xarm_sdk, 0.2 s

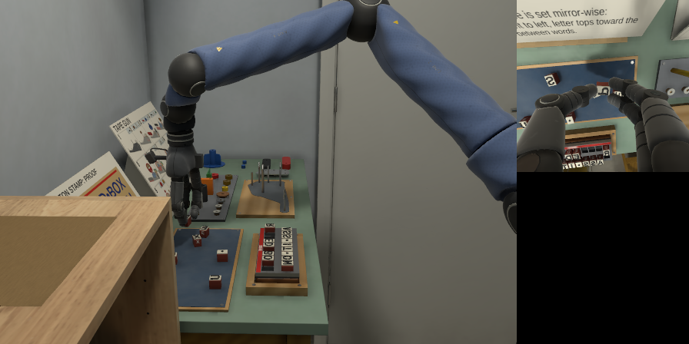R 671 -716 84, -2 -6 -100, -51 -86 6, 17, tips 0 -21 176, 15 19 178, -15 19 178. Base. Camera 875 383 523, -32 -90 -29, -94 34 -1
arm.set_servo_cartesian([671.3, -715.8, 83.5, 176.5, -0.9, -30.6])
arm.set_gripper_position(97)
arm.move_thumb(0.0, -20.8, 175.9)
arm.move_index(15.2, 18.9, 177.6)
arm.move_middle(-15.2, 19.2, 177.5)
base.move(0.0, 0.0, 0.0)

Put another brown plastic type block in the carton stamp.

arm.set_servo_cartesian([657.8, -710.9, 94.3, 175.8, -1.1, -50.1])
arm.set_gripper_position(16)
arm.move_thumb(0.0, -14.6, 173.8)
arm.move_index(15.2, 14.4, 176.4)
arm.move_middle(-15.2, 14.7, 176.6)
